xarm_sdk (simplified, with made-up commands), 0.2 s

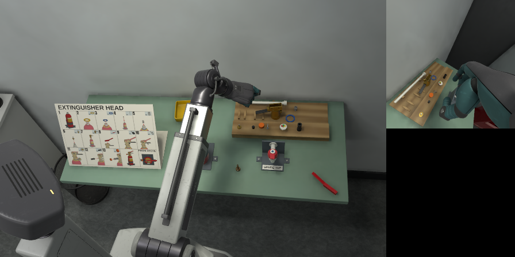R 676 -99 289, 24 6 -97, 21 -98 -1, 24, tips 16 18 107, 16 78 105, 6 36 86, -9 31 78, -18 33 70. Base. Camera -228 -378 1557, 48 28 -83, 29 -95 -15
arm.set_servo_cartesian([675.8, -99.2, 289.4, -179.4, -14.4, 12.1])
arm.set_gripper_position(216)
arm.move_thumb(16.1, 18.4, 106.5)
arm.move_index(16.3, 77.7, 105.2)
arm.move_middle(6.2, 36.3, 86.3)
arm.move_ring(-8.7, 31.1, 78.5)
arm.move_little(-18.4, 32.7, 70.1)
base.move(0.0, 0.0, 0.0)

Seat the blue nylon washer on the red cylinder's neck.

arm.set_servo_cartesian([709.4, -141.3, 261.6, -180.9, -13.7, 15.5])
arm.set_gripper_position(221)
arm.move_thumb(16.1, 17.9, 106.6)
arm.move_index(16.1, 78.0, 105.3)
arm.move_middle(6.2, 36.4, 86.5)
arm.move_ring(-8.7, 30.9, 78.3)
arm.move_little(-17.6, 32.4, 70.0)
base.move(0.1, 0.0, 0.0)
